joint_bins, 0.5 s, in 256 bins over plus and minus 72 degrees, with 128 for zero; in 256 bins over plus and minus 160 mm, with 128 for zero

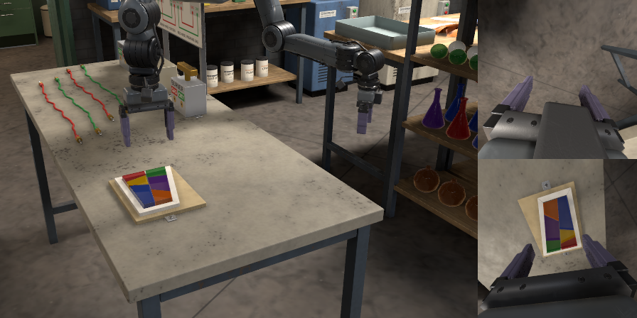R joints -2 126 -80 124 -6 1 -38, 86 -583 162, 0 -2 -100, -72 -69 1, 94. L joints 18 -7 -21 72 1 -91 21, 506 59 11, 0 0 -100, 0 -100 0, 94. Torso joints 570. Base. Camera 727 -1632 674, -33 84 -43, 93 36 -1

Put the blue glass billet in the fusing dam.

130 138 127 137 128 129 129 255 128 128 128 128 128 128 128 255 128 128 128 128
